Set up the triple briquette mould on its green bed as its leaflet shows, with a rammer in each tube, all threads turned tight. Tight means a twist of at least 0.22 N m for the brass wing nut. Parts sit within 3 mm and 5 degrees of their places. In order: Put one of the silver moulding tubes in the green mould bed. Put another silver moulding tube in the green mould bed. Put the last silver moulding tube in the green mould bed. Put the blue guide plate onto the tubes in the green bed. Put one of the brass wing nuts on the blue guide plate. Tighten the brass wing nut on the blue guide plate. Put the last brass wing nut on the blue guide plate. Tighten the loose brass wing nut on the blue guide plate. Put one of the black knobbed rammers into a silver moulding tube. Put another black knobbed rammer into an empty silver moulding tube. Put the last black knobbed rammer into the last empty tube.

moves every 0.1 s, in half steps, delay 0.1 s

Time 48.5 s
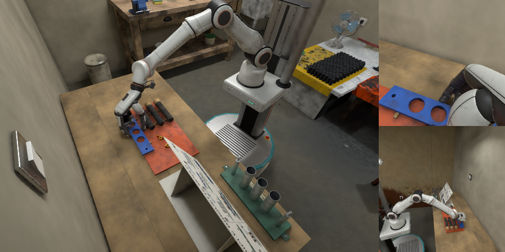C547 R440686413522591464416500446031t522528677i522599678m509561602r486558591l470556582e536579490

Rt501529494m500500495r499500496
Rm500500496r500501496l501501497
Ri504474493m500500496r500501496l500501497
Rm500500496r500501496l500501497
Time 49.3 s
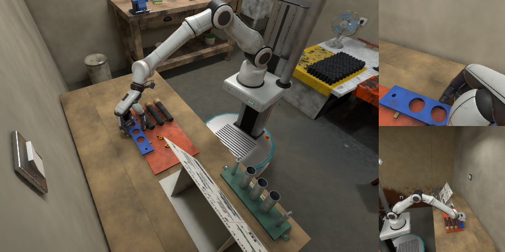C547 R440686413522591464415500447031t522528677i521599678m509561591r486559582l469558574e536580490

R506428501t502530493m500502498
R517414501500498500500
R541420496502492496500
R570432493504488495500
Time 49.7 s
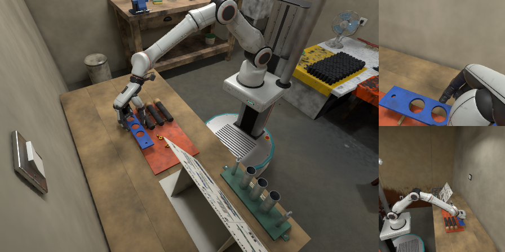C547 R442673413522591464416499446032t521528677i521599678m509564589r485560580l469559572e540574492

R591442491505488493500
R599450488506488492500
R601454483506488492500
R602458476506488492500
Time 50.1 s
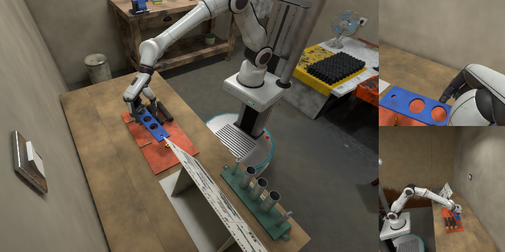C547 R460661411528591469420504440032t521528677i521599678m509564589r485560580l469559572e553563494

R600460471505490493500
R599462462505492493500
R596464454506496496500
R595468447506498496500
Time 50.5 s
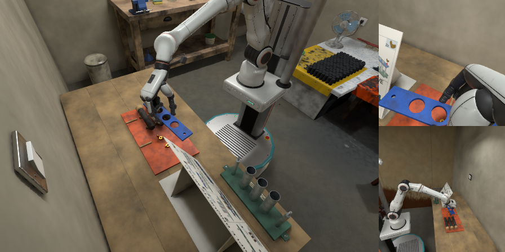C547 R482652405533591474424509436032t521528677i521599678m509564589r485560580l469559572e566556496

R591472441505500498500
R589478436505502498500
R586482432504504500500t504530493r500501499
R585486430504504502500
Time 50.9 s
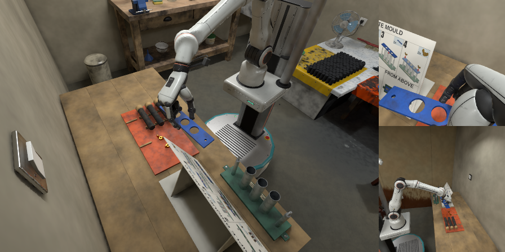C547 R502647393534591477423513437032t521528677i521599678m509564589r485560580l469559572e577552495

R581488428501504503500
R580488425499504502500
R580488425497504501500
R579488427495504502500
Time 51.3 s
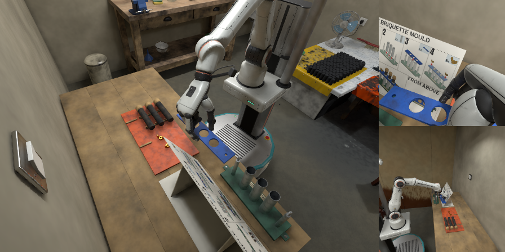C547 R520645376531592478421513440032t522529677i521599678m509564589r486561580l469559572e582552492

R583490429495504502500
R584490432495504502500
R584490432493504501500
R581490433493504501500
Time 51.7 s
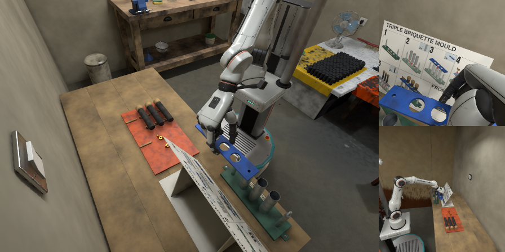C547 R538644359529592475419509442032t522529677i521599678m509564589r486561580l469559572e586552488

R582492435492504503500
R586490432491504505500
R580500436491504505500
R572512444489504504500
